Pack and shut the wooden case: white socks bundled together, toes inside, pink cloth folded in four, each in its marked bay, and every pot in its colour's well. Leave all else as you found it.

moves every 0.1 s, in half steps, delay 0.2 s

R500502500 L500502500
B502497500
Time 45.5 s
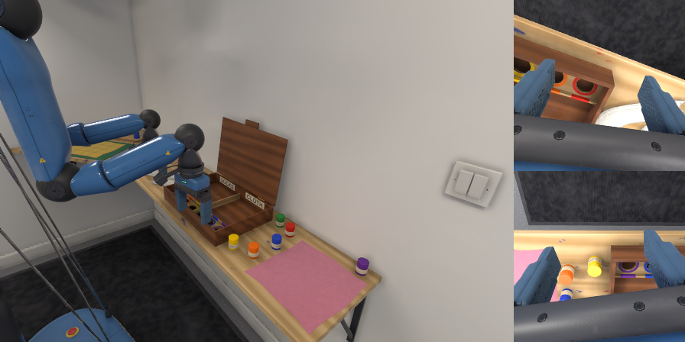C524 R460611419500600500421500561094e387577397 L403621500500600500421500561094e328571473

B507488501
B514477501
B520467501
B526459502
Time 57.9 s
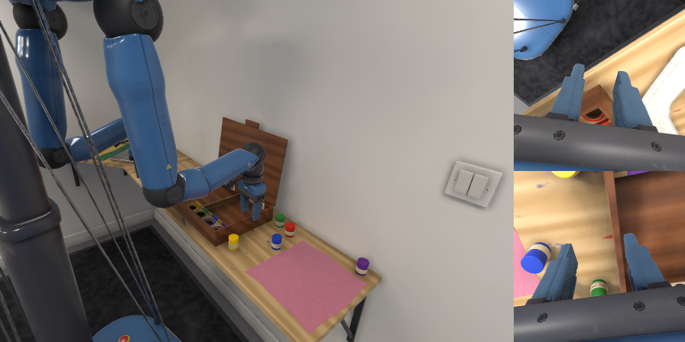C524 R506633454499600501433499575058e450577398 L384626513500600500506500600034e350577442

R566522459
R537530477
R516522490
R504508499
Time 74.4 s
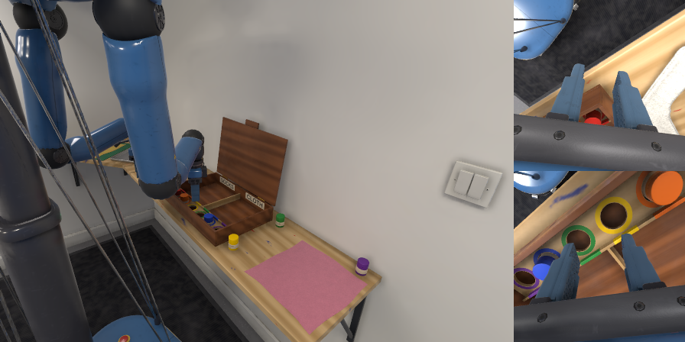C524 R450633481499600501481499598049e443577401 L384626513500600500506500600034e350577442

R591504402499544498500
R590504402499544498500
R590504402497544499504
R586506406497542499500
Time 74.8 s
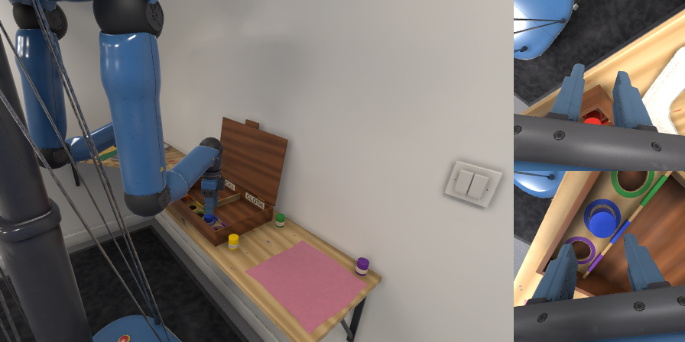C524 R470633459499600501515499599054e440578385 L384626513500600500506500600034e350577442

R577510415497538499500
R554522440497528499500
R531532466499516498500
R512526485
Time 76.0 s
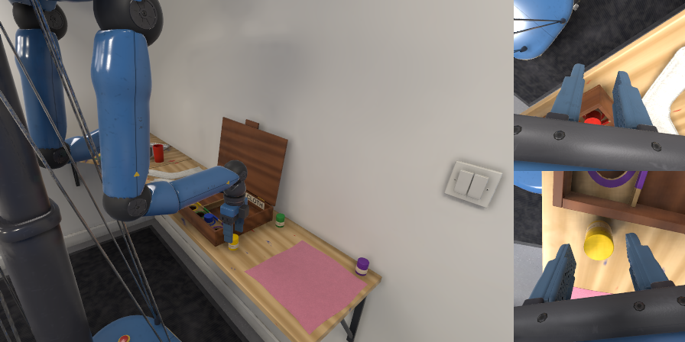C524 R487645440500600500544500590058e434577381 L384626513500600500506500600034e350577442

hold
hold
R500500500500500500469
hold
hold
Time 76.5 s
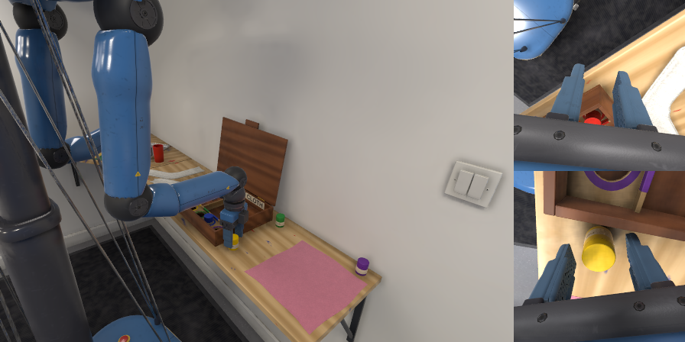C524 R487647440500600500544500590058e434577381 L384626513500600500506500600034e350577442

hold
hold
hold
hold
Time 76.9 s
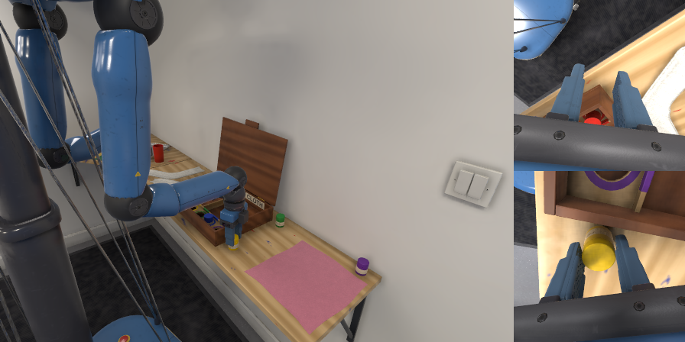C524 R487647440500600500544500590033e434577381 L384626513500600500506500600034e350577442

hold
R500478500500500500492
R498452501500498500500
R489426510500492500500
R473414526500482500500
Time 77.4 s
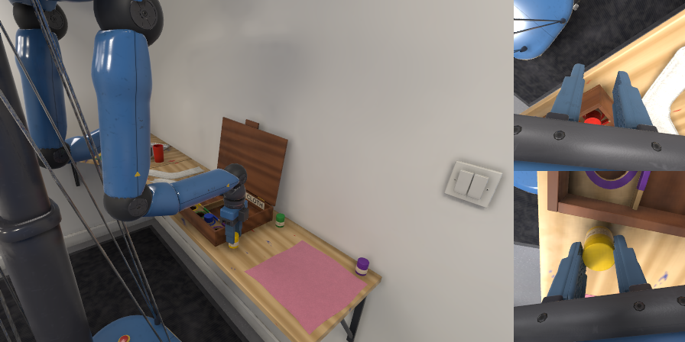C524 R487642440500600500544500590033e433577381 L384626513500600500506500600034e350577442

R450436553498464501500
R429468579498448501500
R419490591501440502500
R415500592501438502500
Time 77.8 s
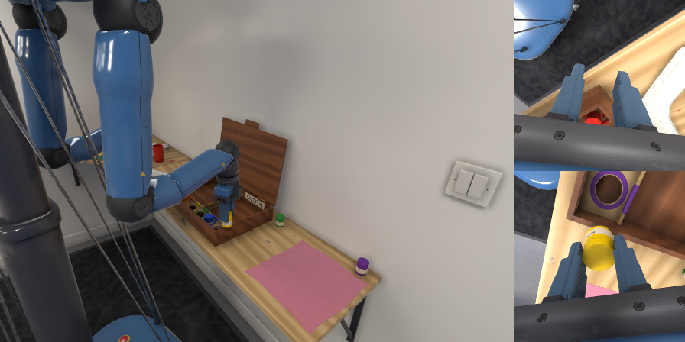C524 R477628451501600499519500598033e438577382 L384626513500600500506500600034e350577442

R413502593501438502500
R413502593501438502500
R415502592501440502500
R417506591501440502500
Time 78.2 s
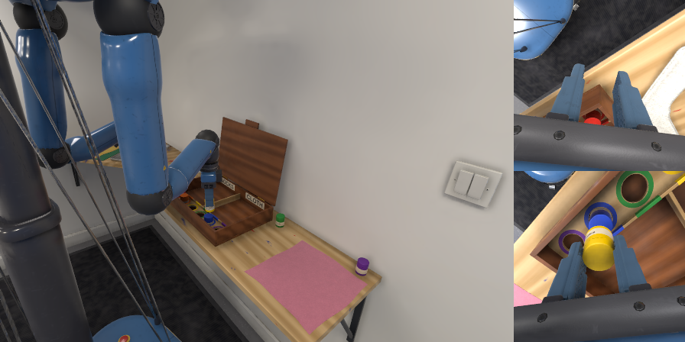C524 R458627471501600499472501596033e443578393 L384626513500600500506500600034e350577442

R424522582501446502500
R438540567503456501500
R465546539503474501500
R487544513
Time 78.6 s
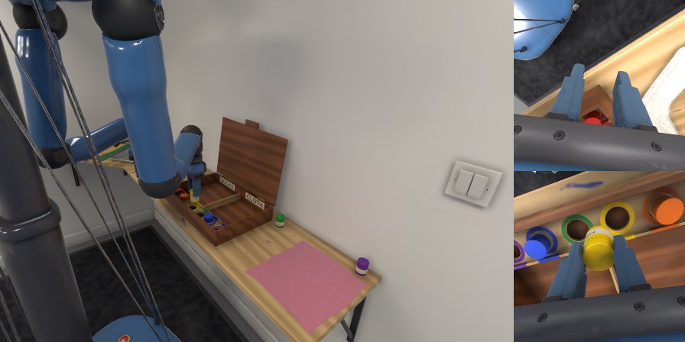C524 R442632489501600500437501577033e442576409 L384626514500600500506500600034e350577442

R496528501
R500510500
hold
hold
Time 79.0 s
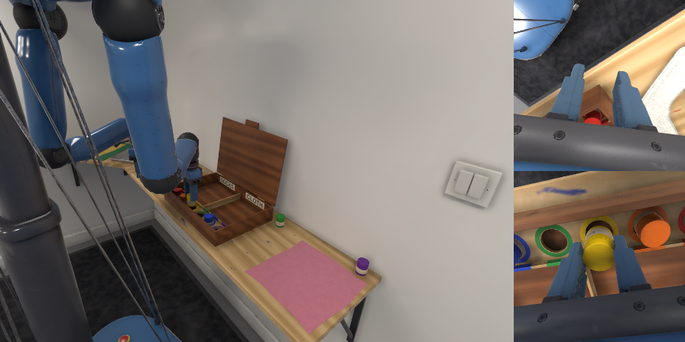C524 R440638490500600500434500575033e442576410 L384626513500600500506500600034e350577442

hold
hold
R500512500500498500500
R499522498498498501500
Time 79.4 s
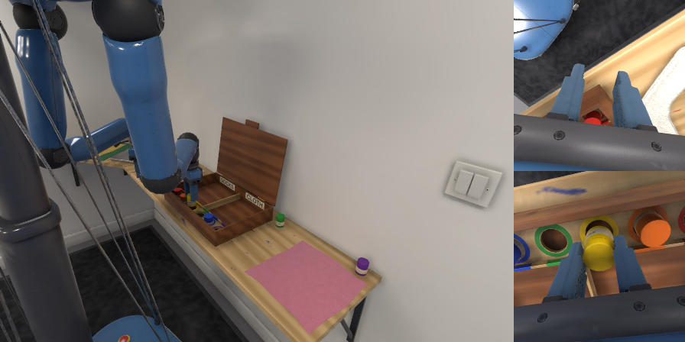C524 R440638491500600500434500575033e442576411 L384626514500600500506500600034e350577442

R499526498
R500526500
R498524501
R500520500500500500510
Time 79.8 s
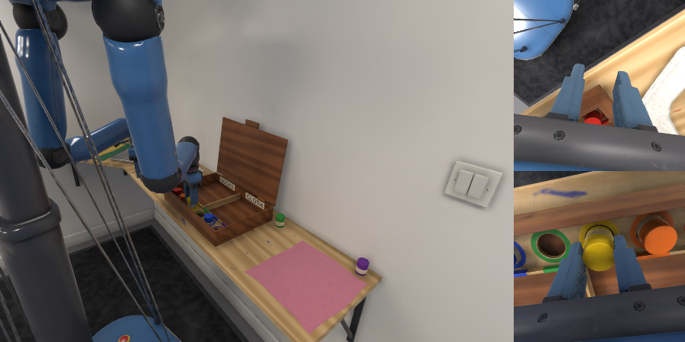C524 R440643490500600499433501574033e442576411 L384626513500600500506500600034e350577442

R500514500500500500509
hold
hold
hold
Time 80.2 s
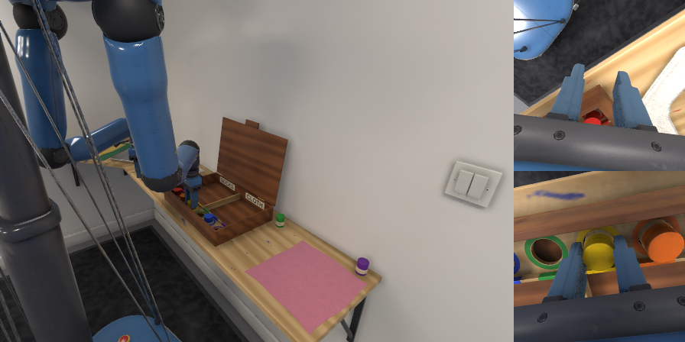C524 R440645491500600499433501574040e442576412 L384626513500600500506500600034e350577442

hold
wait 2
R502474499
R511448494502500499500
R545448478503502497500
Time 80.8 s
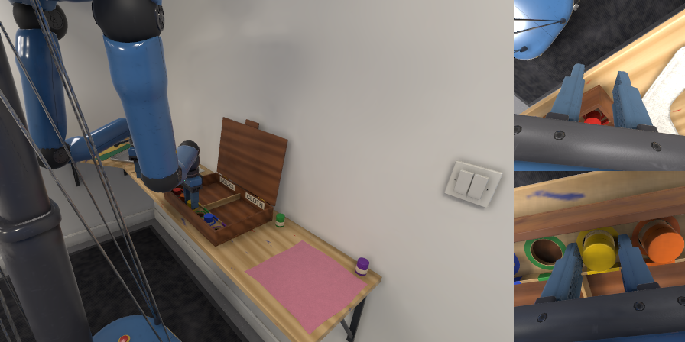C524 R440645490500600499433501574042e442576411 L384626513500600500506500600034e350577442

R583458459503502495503
R609478447504502492500
R621494440506504492504
R623502440506504492500
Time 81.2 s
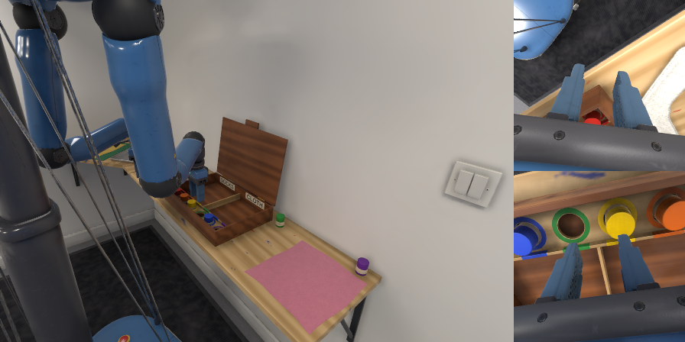C524 R453633485503600502434500575042e444577402 L384626513500600500506500600034e350577442

R623502440505502490506
R623502440505504490500
R624502442505504490500
R625502439505502490500
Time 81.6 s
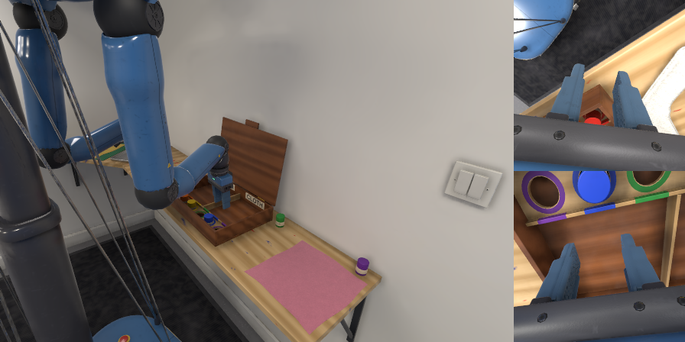C524 R480633471508599507436500577048e444578393 L384626513500600500506500600034e350577442

R625502439505504490503
R625502439505504490500
R626502441505504490500
R623502440505504490500
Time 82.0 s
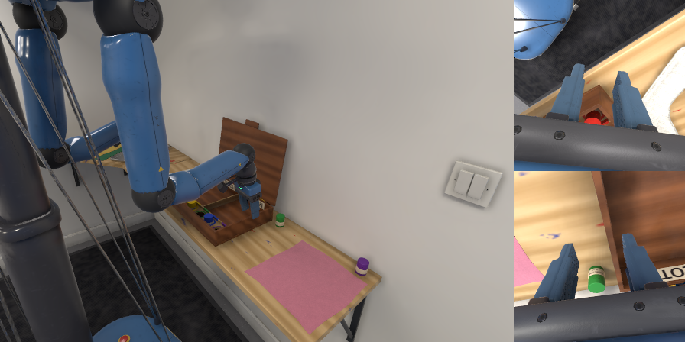C524 R507633458514598511438500579051e445578393 L384626513500600500506500600034e350577442

R623500440505502490503
R623500440505502490500
R625502439505504490500
R625502439506504492500
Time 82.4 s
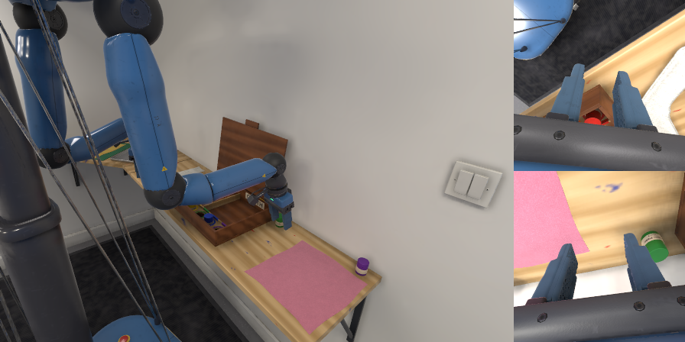C524 R534633445521597515440500580054e454577397 L384626513500600500506500600034e350577442

R625500439506504492500
R623500440505504490500
R623500440505504490504
R620502443506502492500
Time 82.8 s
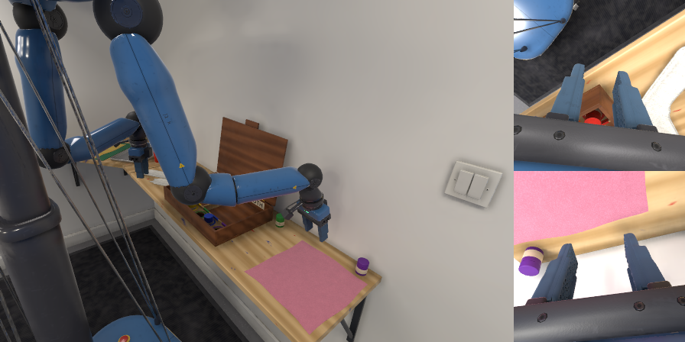C524 R561633431527594519442500581054e471573398 L384626513500600500506500600034e350577442

R611506446506502492500
R578520461504502494500
R543530477
R516522490499502498500
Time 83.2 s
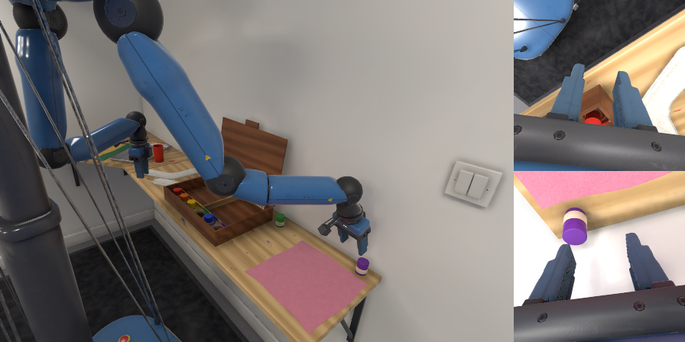C524 R586634419533592523443499582058e491564396 L384626513500600500506500600034e350577442

hold
hold
hold
R502522499
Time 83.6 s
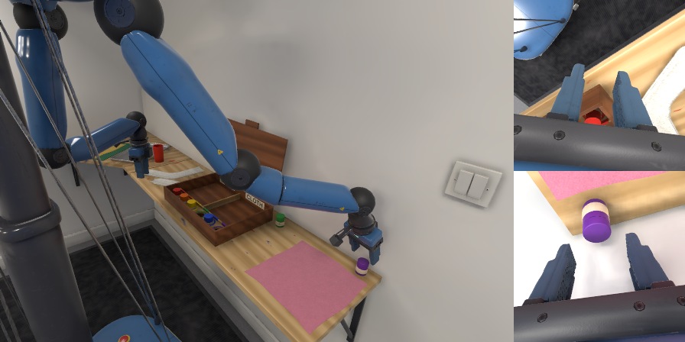C524 R589637418533591523444500583058e493563396 L384626513500600500506500600034e350577442

R502542499
R502548499
R501540497499500498500
R499522498
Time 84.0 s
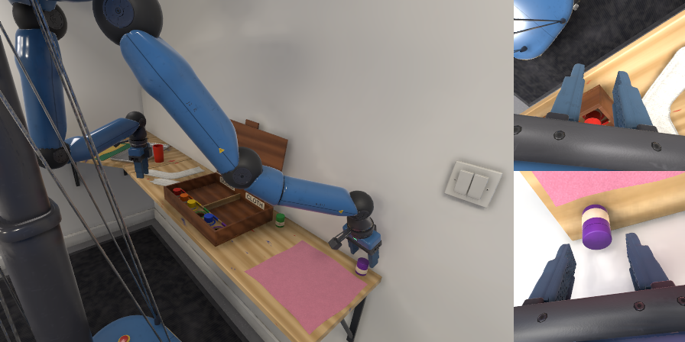C524 R589643418533591523444500583058e497560397 L384626513500600500506500600034e350577442

R498508501
hold
R500502500500500500469
hold
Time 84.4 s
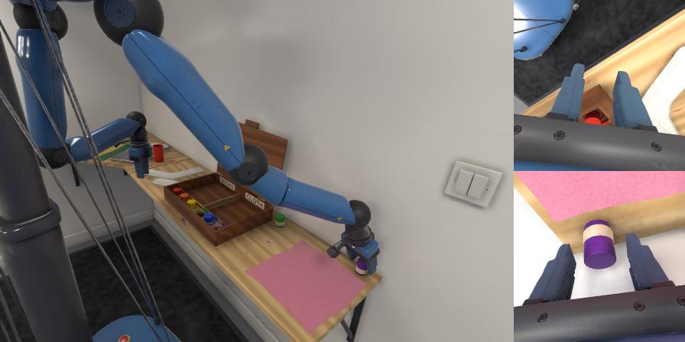C524 R589647418534591523444500583058e498559397 L384626513500600500506500600034e350577442

hold
hold
hold
hold
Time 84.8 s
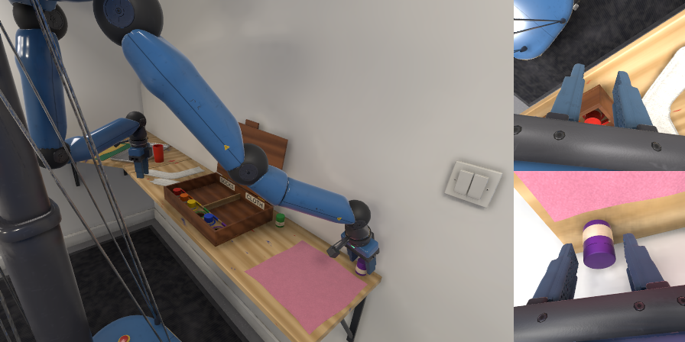C524 R589647417534591523444500583038e498559397 L384626513500600500506500600034e350577442

hold
R500502500500500500492
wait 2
R502474499
R500444500
R494414502
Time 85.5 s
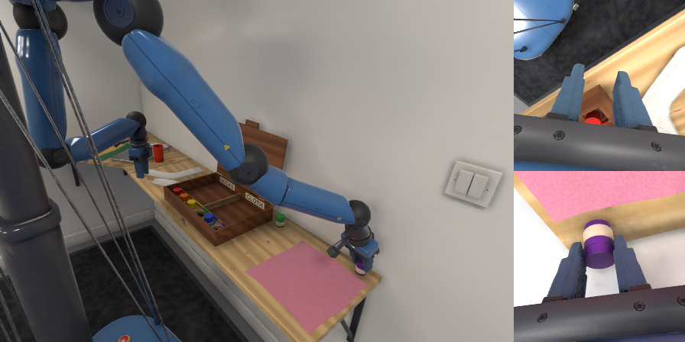C524 R589646418534591523444500583033e496560397 L384626513500600500506500600034e350577442

R485396505
R448412515500498500500
R406444529501496502500
R382474538501496502500
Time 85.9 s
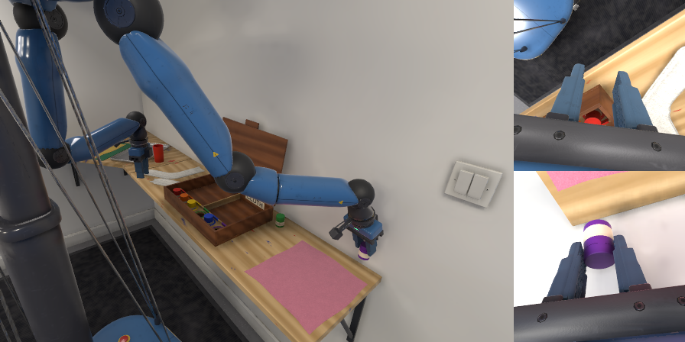C524 R587626418535591523444501583033e485567396 L384626513500600500506500600034e350577442

R372494541500496500500
R370504540500496500500
R370504540501494502500
R370504541
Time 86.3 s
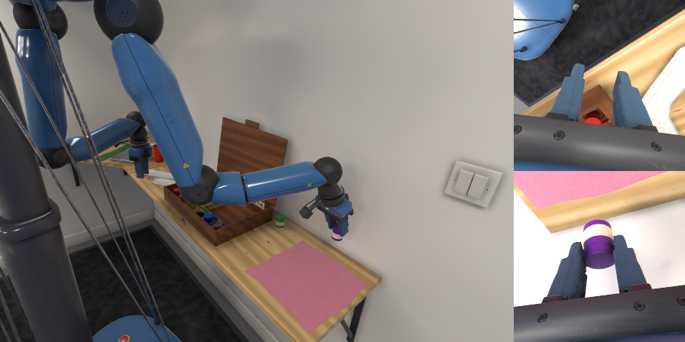C524 R561620427534591523442501581033e460576395 L384626513500600500506500600034e350577442

R372506541503496501500
R370506540503494501500
R370504540
R368504540501496502500
